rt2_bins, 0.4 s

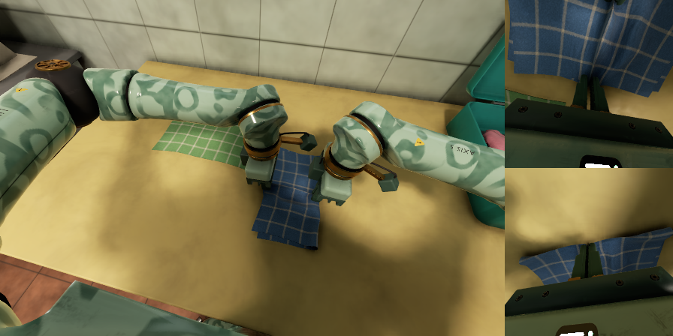R 458 -61 794, 1 10 -99, -100 -3 -1, 2. L 460 57 795, 1 -11 -99, -100 -1 0, 7. Base. Head 15 55. Camera 187 19 1245, 55 15 -82, 26 -97 0

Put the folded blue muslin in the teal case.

0 129 127 131 128 128 128 251 128 128 131 128 129 128 250 128 128 128 128 128
